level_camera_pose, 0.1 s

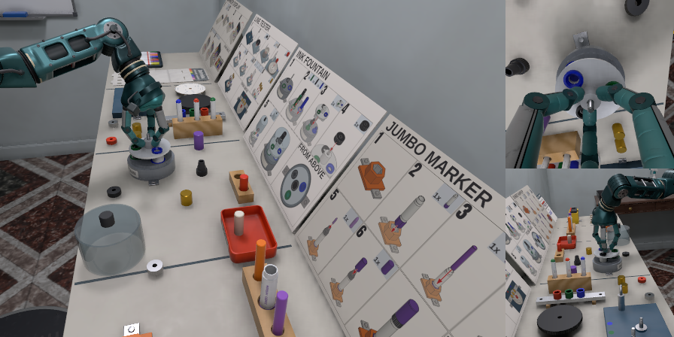R -235 437 772, 0 100 0, -89 0 46, 18, tips 0 -16 152, 16 9 152, -16 9 152. Camera 1361, 2 55 83, 100 -4 0
R441609443500600500411500546018t500500500i500500500m500500500

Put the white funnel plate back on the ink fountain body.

R441609443500600500411500546019t500499500i501500500m499500500
